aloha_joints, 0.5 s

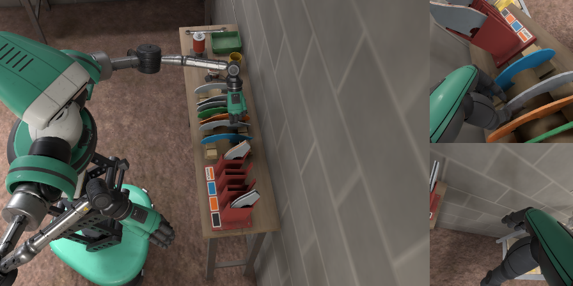R joints 32 108 9 126 99 -84 48, 368 -332 1248, 0 0 -100, 98 -21 0, 96, tips 15 -12 123, 21 106 124, 4 106 125, -13 107 122, -28 104 102. L joints 68 39 -57 49 100 -79 -79, 591 281 914, 1 1 -100, -18 98 1, 5, tips 15 -32 124, 16 -62 126, 7 -43 74, -10 -40 66, -21 -40 59. Torso joints 301. Base. Camera 524 -739 2384, 0 52 -85, 100 5 4
[1.188, 0.676, -0.992, 0.855, 1.747, -1.384, -1.374, 0.06, 0.015, -0.032, 0.124, 0.016, -0.062, 0.126, 0.007, -0.043, 0.074, -0.010, -0.040, 0.066, -0.021, -0.040, 0.059, 0.561, 1.884, 0.157, 2.195, 1.727, -1.472, 0.830, 1.00, 0.015, -0.012, 0.123, 0.021, 0.106, 0.124, 0.004, 0.106, 0.125, -0.013, 0.107, 0.122, -0.028, 0.104, 0.102, 0.301, 0.000, 0.000, 0.000]

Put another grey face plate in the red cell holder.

[1.169, 0.662, -0.992, 0.832, 1.736, -1.361, -1.398, 0.06, 0.015, -0.032, 0.124, 0.015, -0.061, 0.125, 0.007, -0.043, 0.074, -0.010, -0.040, 0.066, -0.021, -0.040, 0.059, 0.561, 1.884, 0.157, 2.195, 1.727, -1.472, 0.830, 1.00, 0.015, -0.012, 0.123, 0.021, 0.106, 0.124, 0.004, 0.106, 0.125, -0.013, 0.107, 0.122, -0.028, 0.104, 0.102, 0.301, 0.000, 0.000, 0.000]
